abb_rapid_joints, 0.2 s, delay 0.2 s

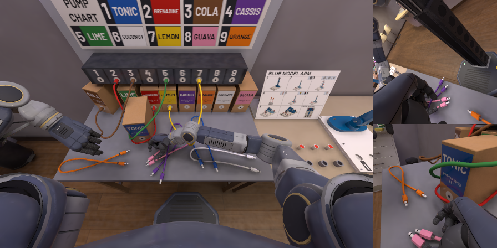R joints 20 50 -95 89 67 -38 28, 342 157 856, -44 39 -81, 67 75 0, 25, tips 15 19 124, 15 75 126, 6 44 74, -10 40 66, -22 39 60. L joints 92 81 -81 101 122 -105 -112, 300 336 1014, 17 -13 -98, 57 82 -1, 26, tips 15 -18 124, 15 -75 126, 6 -44 74, -10 -40 66, -22 -39 60. Torso joints 596. Base. Head 0 55. Camera 105 2 1446, 57 0 -82, 0 -100 0
T_ROB_R: MoveAbsJ [20.1,49.9,-94.9,89.4,66.9,-38.3,28.1], vmax, fine, tool0;
T_ROB_R: g_MoveTo 24.6;
T_ROB_R: Set_thumb [15.2,19.5,124.3];
T_ROB_R: Set_index [14.9,74.5,125.6];
T_ROB_R: Set_middle [6.2,43.7,74.0];
T_ROB_R: Set_ring [-10.2,39.9,65.8];
T_ROB_R: Set_little [-21.6,38.7,59.8];
T_ROB_L: MoveAbsJ [91.8,80.7,-81.5,101.0,122.0,-105.1,-112.2], vmax, fine, tool0;
T_ROB_L: g_MoveTo 26.2;
T_ROB_L: Set_thumb [14.5,-18.3,124.3];
T_ROB_L: Set_index [15.2,-75.4,125.8];
T_ROB_L: Set_middle [5.9,-43.7,73.9];
T_ROB_L: Set_ring [-9.8,-40.2,66.1];
T_ROB_L: Set_little [-21.6,-39.1,59.6];
Set_torso [595.5];
Set_base [0.0,0.0,0.0];
Set_head [0.0,55.0];

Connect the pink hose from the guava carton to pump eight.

T_ROB_R: MoveAbsJ [17.7,48.5,-94.2,84.8,64.0,-36.2,28.6], vmax, fine, tool0;
T_ROB_R: g_MoveTo 10.1;
T_ROB_R: Set_thumb [15.2,30.9,123.3];
T_ROB_R: Set_index [16.1,60.3,123.7];
T_ROB_R: Set_middle [6.2,43.7,73.0];
T_ROB_R: Set_ring [-10.2,39.9,64.8];
T_ROB_R: Set_little [-20.5,38.7,58.8];
T_ROB_L: g_MoveTo 26.1;
T_ROB_L: Set_thumb [14.7,-18.3,124.3];
T_ROB_L: Set_index [15.1,-75.0,125.8];
T_ROB_L: Set_middle [5.8,-43.8,74.2];
T_ROB_L: Set_ring [-9.8,-40.2,65.5];
T_ROB_L: Set_little [-21.3,-39.2,59.1];
Set_base [0.1,-0.1,0.0];
Set_head [0.1,54.9];
